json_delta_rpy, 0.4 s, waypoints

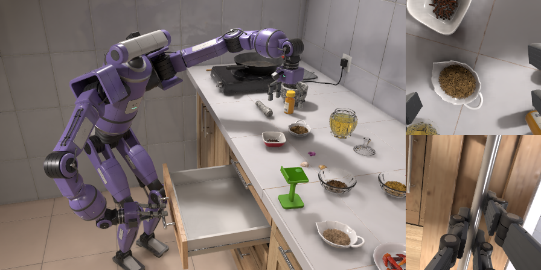R 421 -177 685, 60 80 -5, 3 4 100, 12. L 698 347 1105, 0 1 -100, -99 15 0, 128. Camera 1378 -1046 1751, -56 68 -47, 77 64 0

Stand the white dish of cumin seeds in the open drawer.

{"right": {"position": {"x": -1.0, "y": -2.4, "z": -1.0}, "rotation": {"roll": -0.1, "pitch": 0.4, "yaw": 0.0}, "grip": 0.00}, "left": {"position": {"x": 58.1, "y": 27.0, "z": -54.9}, "rotation": {"roll": 0.8, "pitch": -1.0, "yaw": 17.3}}}
